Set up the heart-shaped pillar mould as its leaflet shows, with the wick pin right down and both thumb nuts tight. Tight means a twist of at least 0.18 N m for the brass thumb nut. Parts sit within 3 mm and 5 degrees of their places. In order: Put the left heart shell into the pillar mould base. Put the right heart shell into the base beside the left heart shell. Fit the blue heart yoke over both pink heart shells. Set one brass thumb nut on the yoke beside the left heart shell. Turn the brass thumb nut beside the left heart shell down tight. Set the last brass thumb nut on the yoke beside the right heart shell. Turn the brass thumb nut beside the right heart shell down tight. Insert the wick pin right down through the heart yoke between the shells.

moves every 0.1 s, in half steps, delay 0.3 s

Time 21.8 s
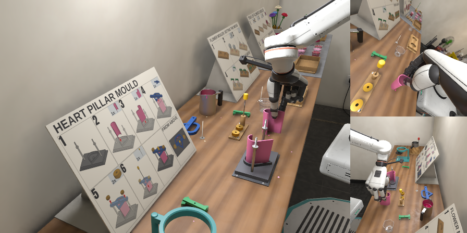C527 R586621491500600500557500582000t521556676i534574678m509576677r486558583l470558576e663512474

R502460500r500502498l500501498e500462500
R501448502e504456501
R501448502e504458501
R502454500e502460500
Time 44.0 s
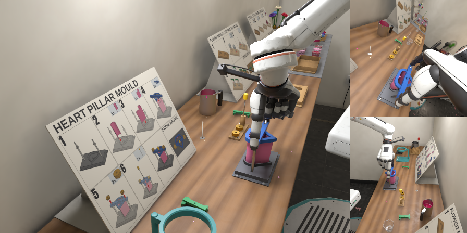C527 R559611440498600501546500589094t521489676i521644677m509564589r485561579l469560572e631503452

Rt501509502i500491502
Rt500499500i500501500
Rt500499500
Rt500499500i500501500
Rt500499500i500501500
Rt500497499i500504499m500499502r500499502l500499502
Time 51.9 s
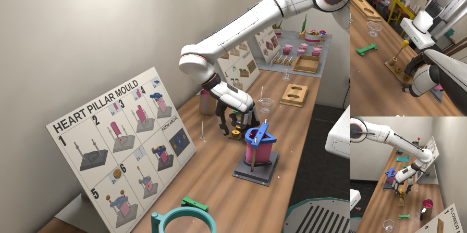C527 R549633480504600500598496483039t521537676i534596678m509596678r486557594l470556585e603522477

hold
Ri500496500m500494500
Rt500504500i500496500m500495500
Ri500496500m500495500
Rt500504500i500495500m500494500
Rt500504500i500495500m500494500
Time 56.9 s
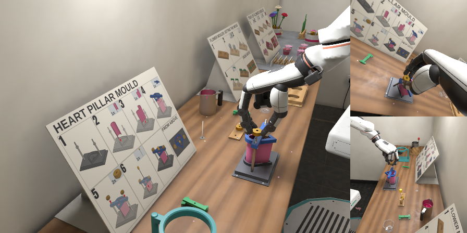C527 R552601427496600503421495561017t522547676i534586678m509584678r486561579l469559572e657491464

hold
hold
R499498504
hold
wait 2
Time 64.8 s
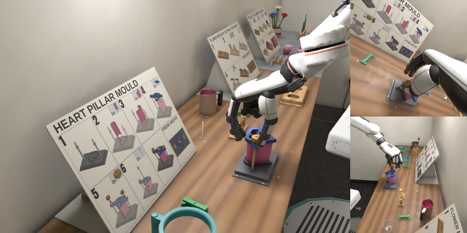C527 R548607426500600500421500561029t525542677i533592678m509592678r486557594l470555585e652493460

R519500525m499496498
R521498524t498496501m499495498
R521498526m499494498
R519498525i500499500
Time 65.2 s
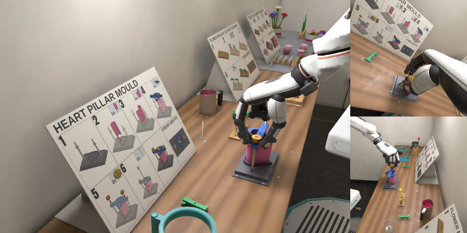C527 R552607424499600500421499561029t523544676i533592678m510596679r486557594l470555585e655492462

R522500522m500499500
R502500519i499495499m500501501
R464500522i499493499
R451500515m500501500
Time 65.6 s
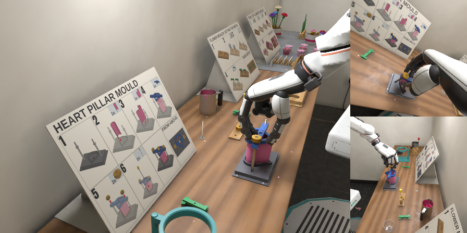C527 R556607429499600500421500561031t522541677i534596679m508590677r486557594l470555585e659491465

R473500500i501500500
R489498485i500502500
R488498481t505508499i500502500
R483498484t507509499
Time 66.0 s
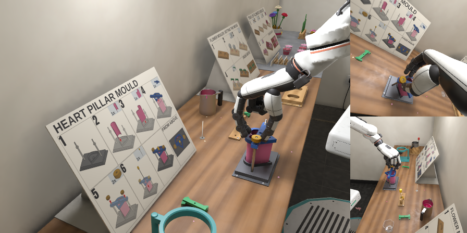C527 R550607432501600500421501561035t517535677i533590678m508592678r486557594l470555585e655492464

R480498491t509512498
R494498484t508515498
R520498462t505517497
R532498462t501512497
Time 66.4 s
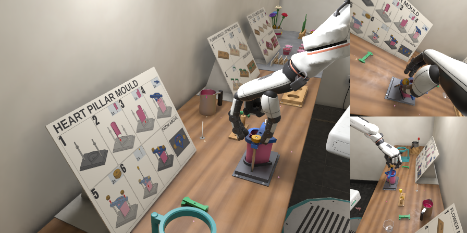C527 R548607428501600500421500561039t519532678i534592678m508592678r486557594l470555585e652493462

R523498491t498500500
R517500516t496494501
R521500524t497493502m500496499
R518498519m500495499
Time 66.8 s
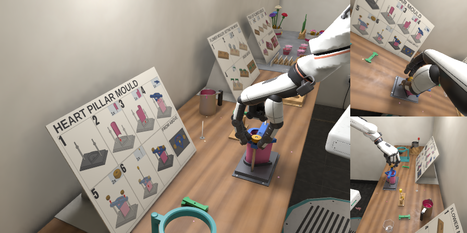C527 R551607422499600501421499561024t525548675i534592678m509595679r486557594l470555585e653493460

hold
Rm500494498
R504500501
Ri500499500m500494498
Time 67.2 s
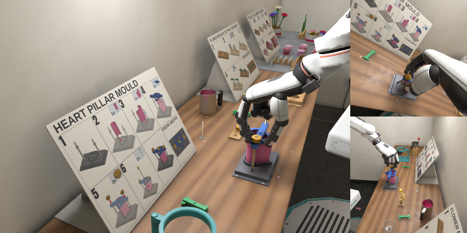C527 R554607426499600500421500561032t522541677i534593678m509595679r486557594l470555585e656492463

R506498508m500494498
R512498517m500493498
R519498523
R524500520i499497499m500498499
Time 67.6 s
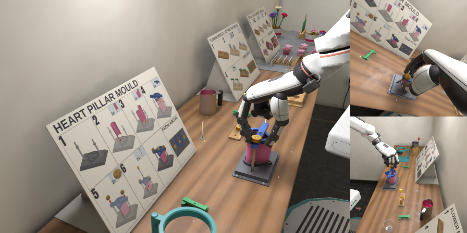C527 R554607426500600500421500561031t522541677i534593678m509593678r486557594l470555585e656492463

R502500519i498494499m500503501
R464500522m500504502
R451500517i499494499
R473500500i501500500m500502500
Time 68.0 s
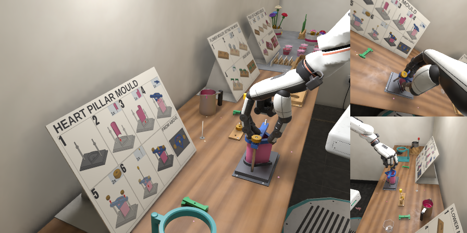C527 R556607430499600500421500561029t522541677i534594678m509589677r486557594l470555585e659491465

R489496487i501502500
R490498481t505508499
R483498484t507510498
R480498491t508512498
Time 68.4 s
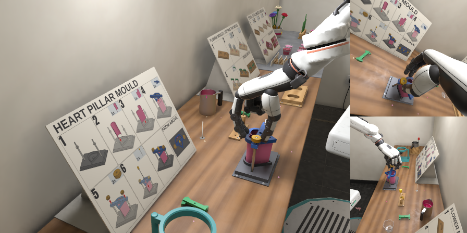C527 R550607431501600500421501561036t516534677i534591678m509592678r486557594l470555585e654492463

R492498482t508515497
R520498462t505517497
R534498463t502512497
R525498492t498500500
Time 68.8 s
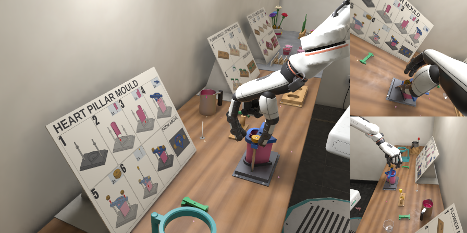C527 R547607427500600500421500561034t524537677i534592678m509592678r486557594l470555585e652493461

R515498516t496494502
R519500525t496493502m499495499
R523498526
R521500526m499494498
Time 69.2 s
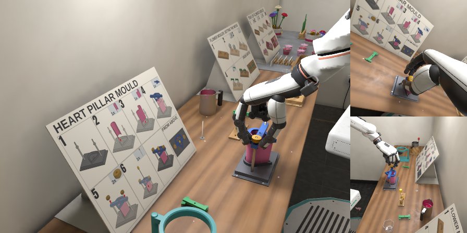C527 R552607423499600500421499561028t523545676i534592678m509596679r486557594l470555585e654492461

R519498523t500499500m500496499
R522500520m500499500
R502500519i498494499m501501501
R463500524
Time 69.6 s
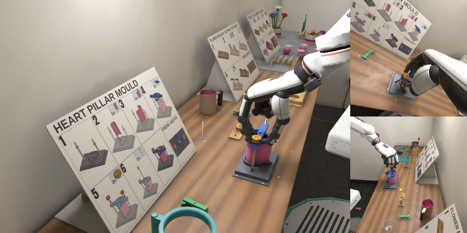C527 R556607428499600500421500561031t521541677i535596679m508590677r486557594l470555585e658491465

R451500517i499495499m500502500
R471500499i501500500m500501500
R489496485i501501500
R490498481t506508499
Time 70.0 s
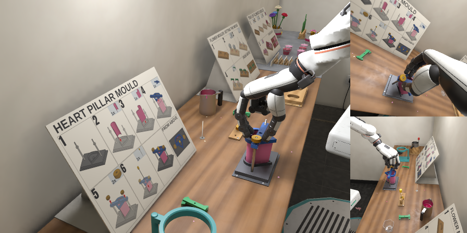C527 R551607432501600500421501561034t519536677i533590678m509592678r486557594l470555585e655492464

R483498484t508509499i500501500
R480498491t509512499
R492498482t508515498
R520498462t504516497
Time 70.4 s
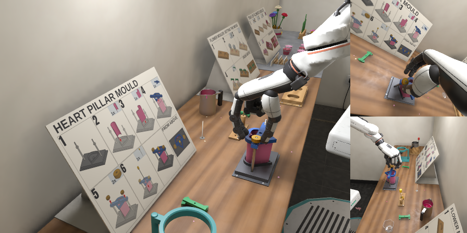C527 R549607429501600500421500561039t517532677i534591678m509592678r486557594l470555585e653492462

R534498463t501512498
R525498492t498499500
R514500518t496494501
R519500525
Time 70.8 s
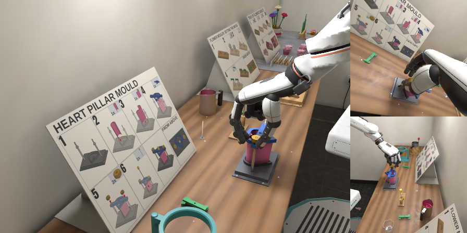C527 R551607422499600501421499561025t525548675i534592678m509596679r486557594l470555585e652493460

R521498524t498496501m499495498
R521498526m499494498
R519498523
R522500520m500499500
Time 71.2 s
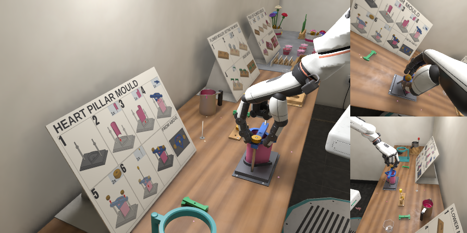C527 R554607426500600500421500561031t522542676i534593678m509594678r486557594l470555585e656492463

R502500519i498495500m500501501
R463500524i498493499m500502501
R451500515i499495499
R474500498i500500499
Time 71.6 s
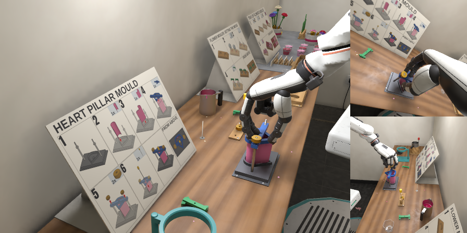C527 R556607430499600500421500561031t521541677i534594679m509591678r486557594l470555585e659491466

R489498485t503505499i501501500
R488498481t506507499
R483498484t508509499
R482498491t509512498
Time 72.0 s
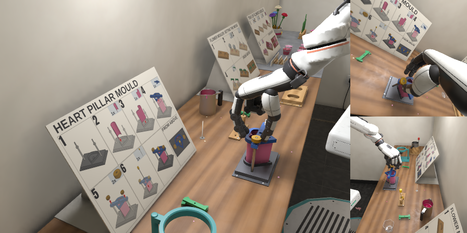C527 R550607431501600500421501561036t516535677i533591678m509592678r486557594l470555585e654492463

R494498484t508514498
R520498462t504516497
R532498462t501512498
R523498491t498500500
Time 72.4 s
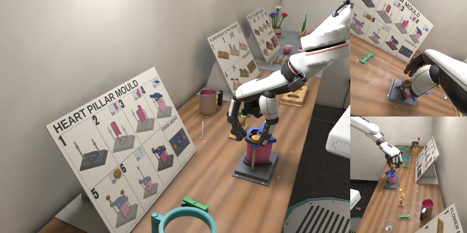C527 R548607427500600500421500561033t524538677i534592678m509592678r486557594l470555585e652493461

R515500516t496495501m500498499
R519500525t496493501m500496498
R523498526m500495498
R521498526m500494498
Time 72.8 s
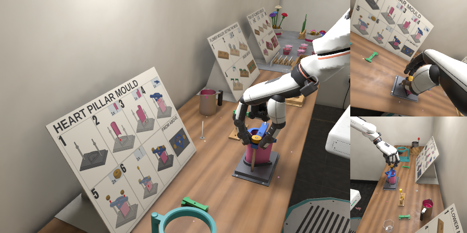C527 R552607424500600500421499561029t523544676i534592678m509596679r486557594l470555585e654492461

R519498523i499499500
R522500520m500499500
R502500519i498495499m500501501
R464500522i499493498m500502501
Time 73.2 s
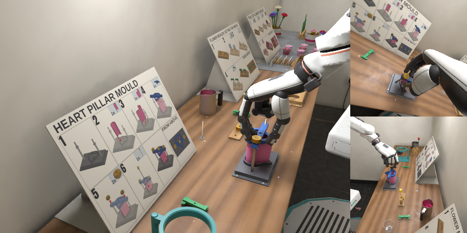C527 R556607428499600500421500561031t521541676i535596679m509590677r486557594l470555585e658491465

R451500515
R473500500i501500500
R489498487t503505500
R488498483t506507500i500502501
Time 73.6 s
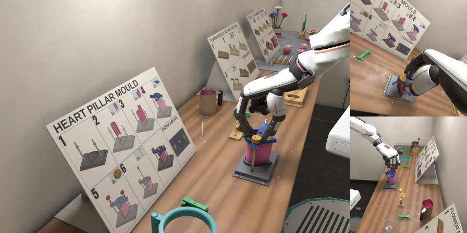C527 R551607432501600500421500561034t518537677i533590677m509592678r486557594l470555585e655492464

R483498484t508509499
R482500491t509512499
R494498482t508515498
R520498462t505517497
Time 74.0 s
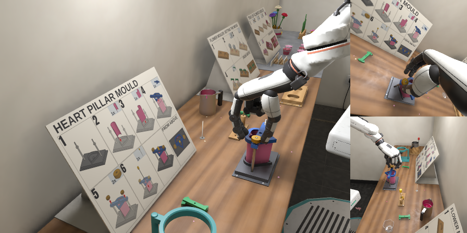C527 R549607429501600500421500561039t517532678i534592678m509592678r486557594l470555585e653492462

R532498462t502512497
R523498491t498500500
R517498516t496494501
R519500523m499496499
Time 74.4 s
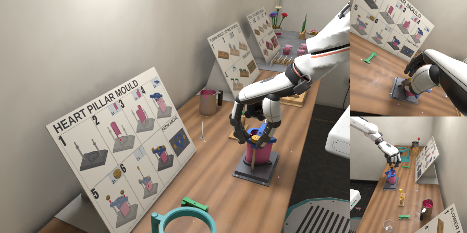C527 R551607422500600501421499561024t526548675i534592678m509594679r486557594l470555585e652493460

R518500519t498496501m499495498
Rm499494498
R503498503t499499500m500494498
Ri500499499
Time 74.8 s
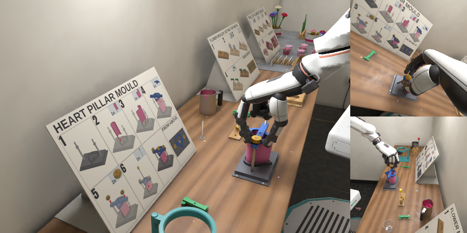C527 R554607425500600500421500561031t522542676i534593678m509595679r486557594l470555585e655492463

Rm500494498
R506498508i500498499m500494498
R512498517
R517498523i499498500m500495498
R522498520m500499499
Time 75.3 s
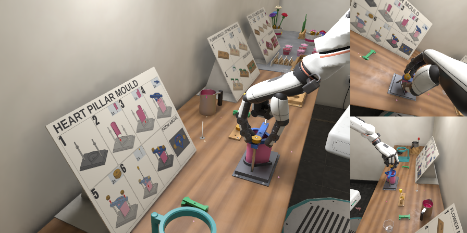C527 R554607426500600500421500561031t521541676i534593678m509594678r486557594l470555585e656492463

R504498519i498494499m500503501
R464500522m500504502
R449500514i499494499
R473500500i500501500
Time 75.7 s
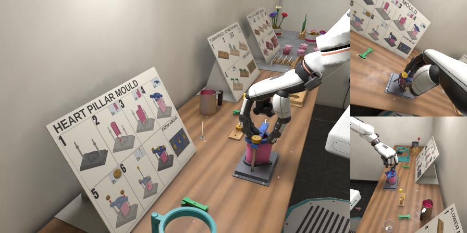C527 R557607430500600500421500561030t521541676i534596679m509588676r486557594l470555585e659491466

R491498487t504505500
R490498481t506508500i501503501
R483498484t508509499
R480498491t509512498
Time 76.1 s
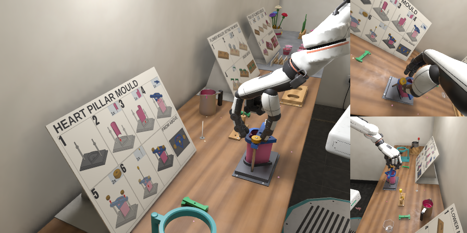C527 R550607431501600500421501561035t516535677i533590678m509592678r486557594l470555585e654492463

R492498482t509515498
R520498462t505517497
R534498463t502512498
R525498492t497499500
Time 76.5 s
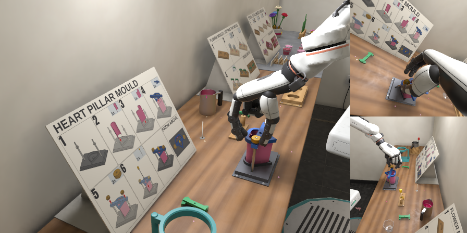C527 R547607428500600500421500561038t523534678i534592679m509592678r486557594l470555585e652493461

R515498516t496494501
R519500525t496493501m500495498
R521500524m500494498
R521500526
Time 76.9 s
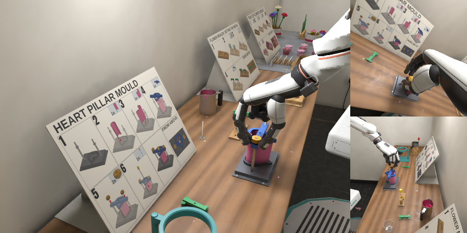C527 R552607423499600501421499561027t524546676i534592679m509596679r486557594l470555585e654492461

R519498525i500499499m500495498
R522498522i499496499m500498499
R502498519m500501500
R464500522i498493498m500502501
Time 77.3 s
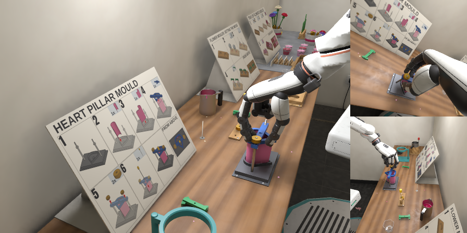C527 R555607428499600500421500561031t522541677i535596679m509591677r486557594l470555585e658491465

R451500515i499495498m500502501
R471500499i501500500
R489498487i501502501
R490498483t506508499
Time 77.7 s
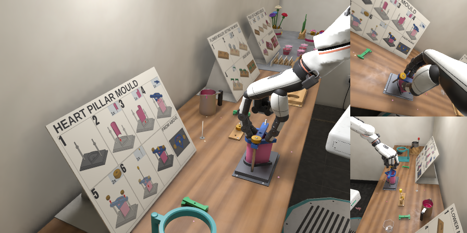C527 R552607432500600500421500561031t520539677i533590677m509591677r486557594l470555585e655492464

R483498484t508509499
R480498489t510511499
R492498482t511514498
R516496459t512517498
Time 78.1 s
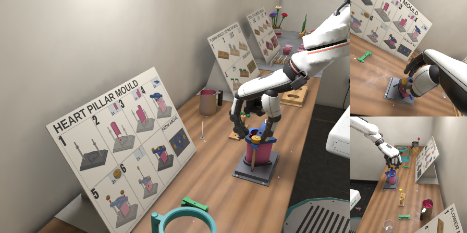C527 R549607429501600500421500561038t515533677i534592678m509592678r486557594l470555585e653492462

R530498462t506515497
R522498493t499501500
R516500518t495495501
R521500524t495493501
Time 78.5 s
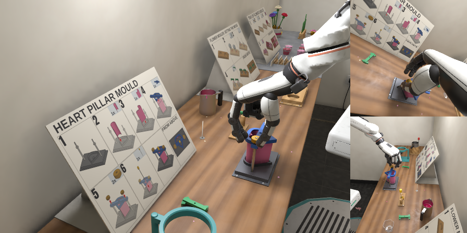C527 R550607423500600500421500561025t526546676i534592678m509592678r486557594l470555585e652493460

R521498524m499495499
R519498525m499494498
R519498523
R522500520i499497499m500499499
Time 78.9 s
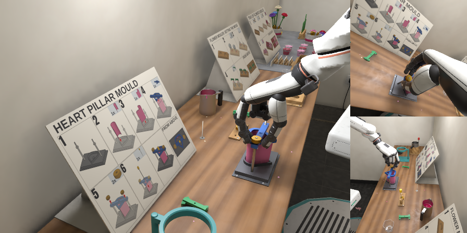C527 R554607425500600500421500561030t522542676i534592678m509595679r486557594l470555585e656492463

R502500519i498495499m500501501
R463500524i498493498m501502501
R451498515i499495499
R474500498i501500500m500501500
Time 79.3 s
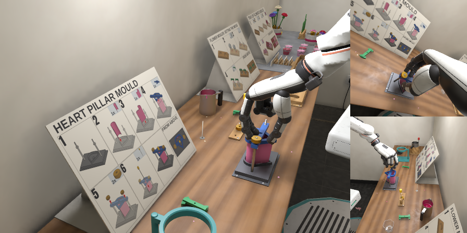C527 R557607430499600500421500561031t522541676i535597679m508590677r486557594l470555585e659491465

R489498487
R490498483t505508500
R483498484t508509499
R480498489t510511499
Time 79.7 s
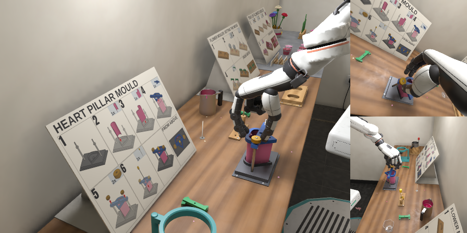C527 R550607431501600500421501561036t516535677i534591678m509592678r486557594l470555585e654492463

R491498477t514514499
R515496456t515518498
R530498462t508515497
R524498494t499500500
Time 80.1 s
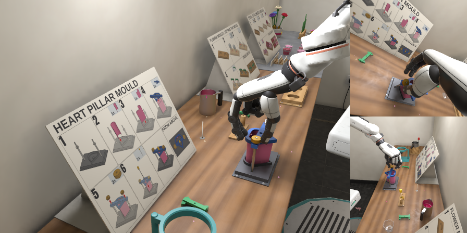C527 R548607428501600500420500561040t517531678i534591678m509592678r486557594l470555585e652493461

R517498516t494494501
R519500525t494493501m500495499
R521498524
R521500526m500494498
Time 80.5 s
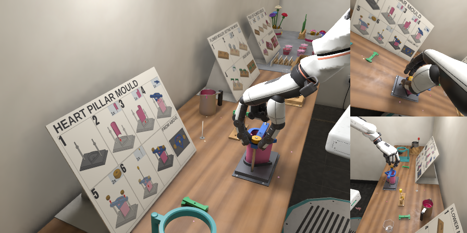C527 R551607423499600501421499561026t526547676i534591678m509596679r486557594l470555585e654492461

R519498523i499500500m500495498
R522500522m500498499
R502498519i498495499m500501500
R464500522i499493499m500502501
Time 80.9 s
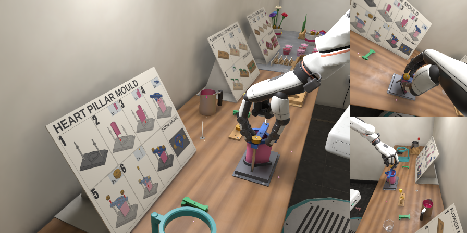C527 R555607428499600500421500561031t522541676i535596679m509591677r486557594l470555585e658491465

R451500515i499495499m500502501
R473500500i500499500
R489498487i500501500
R488498483t505508499
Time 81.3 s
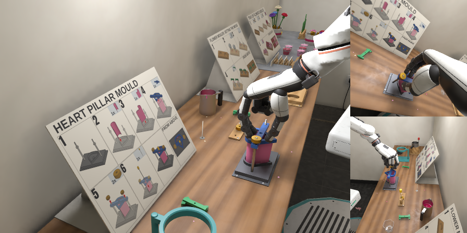C527 R552607432500600500421500561031t521539677i533591678m509591678r486557594l470555585e656492464

R496498483t507509499
R514500485t510511499
R519500490t511512499
R513500497t506509499
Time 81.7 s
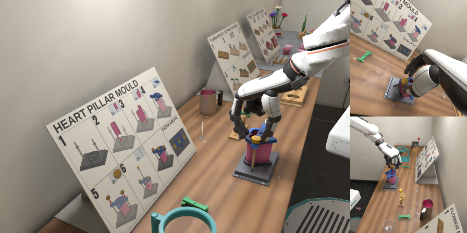C527 R550607429501600500421500561037t513534677i533591678m509592678r486557594l470555585e654492462

hold
Rt501503499
Rt500502499
Rt497499500i500496500m500495500
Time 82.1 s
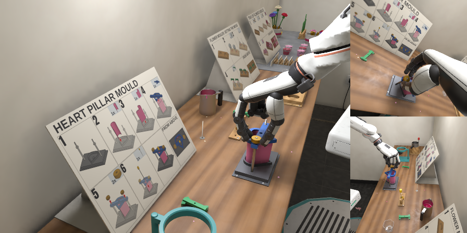C527 R552607427500600500421500561026t525544676i533591678m509592678r486557594l470555585e655492463

Rt497498500
Ri500496500m500495500
R501498502i500496500m500495500
Rt499499500i500496500m500495500
Ri500495500m500494500
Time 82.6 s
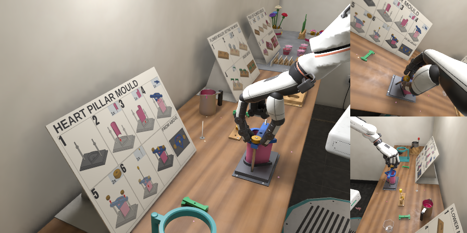C527 R552607427500600500421500561023t522543676i533587678m509586678r486557594l470555585e655492463

Ri500495500m500500499
Rt500505499i500498499m500496498
Rt501517496i499493497m499491496r500501497l500501497
Rt503528492i498488495m499485494r500500496l501500496
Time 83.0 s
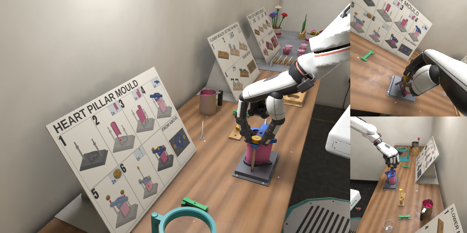C527 R552607427500600500421500561020t521542676i534583678m509584679r486557594l470555585e655492463

R502498500500508500500t503529490i497486495m499484493r500500496l501501496
R502498500500522500500t503530489i497485494m499483492r499500496l501501496
R500498500500542500500r499500496l501501496
R500498500500562500500t504529490r500501496l500501497
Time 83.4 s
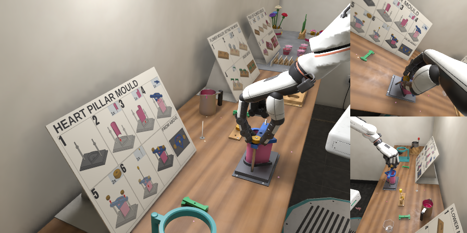C527 R552607427500600500422500563016t521546676i534582678m509582678r486557590l470556581e654492462

R500498500500576500500t506529490r500501496l500501497
R500498500500580500500
R500498500500580500500t511529490i497487496m498482492r500501496l500501497
R502500500500580498500t512529490m498480491l500501497
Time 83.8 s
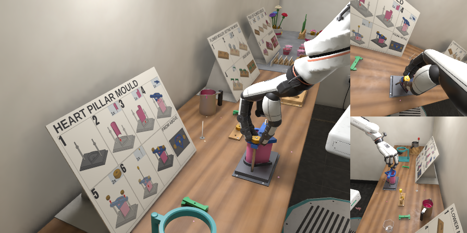C527 R552607427499600500455500589014t516546675i534581677m509583678r486558585l470557577e645496455

R502500500500580498500
R500500500500578498500t513529490r499502498l500501498
R498500500498580500500
R498500500498580500500t514528490i496486494r499502499
